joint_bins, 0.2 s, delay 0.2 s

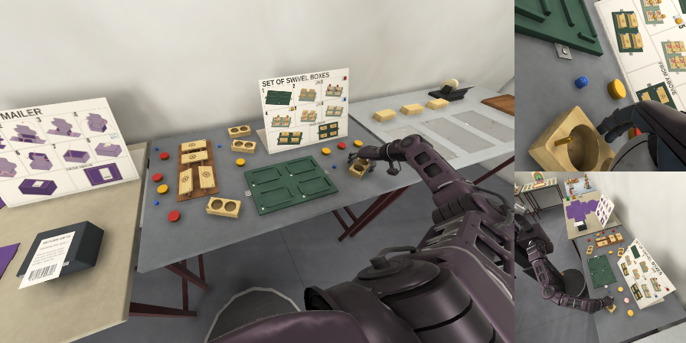R joints 13 71 -9 57 100 -54 -71, 435 -586 22, 11 -22 -97, 89 46 0, 70, tips 13 -2 105, 20 81 105, 5 81 105, -9 34 55, -18 33 50. Torso joints 599. Base. Camera 124 -30 537, 62 -22 -75, -33 -94 0

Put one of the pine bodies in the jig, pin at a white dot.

128 128 128 128 128 128 128 103 129 142 126 127 122 127 128 122 126 128 128 126 128 128 126 128 128 128 128
